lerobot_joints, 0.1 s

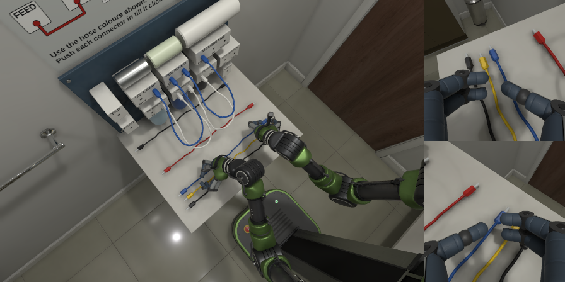R joints -23 0 126 -18 -76 138, 535 -166 76, 42 -56 -72, -73 -68 10, 15, tips 0 -17 130, 12 16 130, -12 16 130. L joints -24 4 122 -32 -88 148, 514 200 75, 16 70 -70, 89 -41 -20, 16, tips 0 17 130, 12 -16 131, -12 -16 130. Torso joints 557. Base. Camera 417 254 991, 20 -20 -96, -65 -76 2
{"right_j1.pos": -23.1, "right_j2.pos": -0.5, "right_j3.pos": 126.4, "right_j4.pos": -18.0, "right_j5.pos": -76.4, "right_j6.pos": 137.6, "right_grip.pos": 12, "right_thumb_x.pos": 0.0, "right_thumb_y.pos": -16.8, "right_thumb_z.pos": 129.6, "right_index_x.pos": 11.5, "right_index_y.pos": 15.5, "right_index_z.pos": 130.5, "right_middle_x.pos": -11.5, "right_middle_y.pos": 15.8, "right_middle_z.pos": 130.5, "left_j1.pos": -23.9, "left_j2.pos": 4.0, "left_j3.pos": 121.6, "left_j4.pos": -31.8, "left_j5.pos": -87.6, "left_j6.pos": 148.2, "left_grip.pos": 12, "left_thumb_x.pos": 0.0, "left_thumb_y.pos": 17.1, "left_thumb_z.pos": 129.7, "left_index_x.pos": 11.5, "left_index_y.pos": -15.7, "left_index_z.pos": 130.9, "left_middle_x.pos": -11.5, "left_middle_y.pos": -15.8, "left_middle_z.pos": 130.4, "t1.pos": 557.2, "forward.pos": 0.0, "left.pos": 0.0, "turn_left.pos": 0.0}

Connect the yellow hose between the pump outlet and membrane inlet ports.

{"right_j1.pos": -27.0, "right_j2.pos": -1.3, "right_j3.pos": 122.7, "right_j4.pos": -25.0, "right_j5.pos": -79.3, "right_j6.pos": 142.4, "right_grip.pos": 12, "right_thumb_x.pos": 0.0, "right_thumb_y.pos": -16.8, "right_thumb_z.pos": 129.5, "right_index_x.pos": 11.5, "right_index_y.pos": 15.1, "right_index_z.pos": 130.7, "right_middle_x.pos": -11.5, "right_middle_y.pos": 15.7, "right_middle_z.pos": 131.3, "left_j1.pos": -21.6, "left_j2.pos": 2.5, "left_j3.pos": 118.2, "left_j4.pos": -34.0, "left_j5.pos": -85.7, "left_j6.pos": 152.9, "left_grip.pos": 12, "left_thumb_x.pos": 0.0, "left_thumb_y.pos": 17.1, "left_thumb_z.pos": 129.6, "left_index_x.pos": 11.5, "left_index_y.pos": -15.7, "left_index_z.pos": 131.1, "left_middle_x.pos": -11.5, "left_middle_y.pos": -15.7, "left_middle_z.pos": 130.4, "t1.pos": 557.3, "forward.pos": 0.1, "left.pos": 0.0, "turn_left.pos": 0.0}
